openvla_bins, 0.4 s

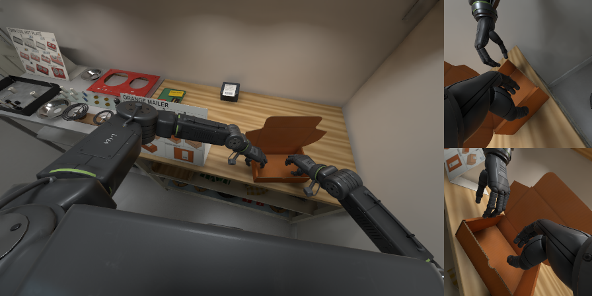R 283 83 613, -7 36 93, -34 -88 32, 26, tips 13 20 104, 17 59 105, 4 58 105, -10 59 102, -23 61 92. L 138 75 654, 4 53 85, -99 -11 12, 41, tips 13 -22 104, 17 -76 106, 3 -74 105, -11 -72 102, -23 -72 92. Base. Head 8 58. Camera 1565, 0 -53 -85

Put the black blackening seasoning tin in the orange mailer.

128 128 128 128 129 130 82 128 128 128 128 128 128 128 128 128 128 128 128 128 128 128 54 108 108 122 96 66 255 128 147 126 128 109 120 128 110 121 128 111 124 127 114 120 128 128 128 128 128
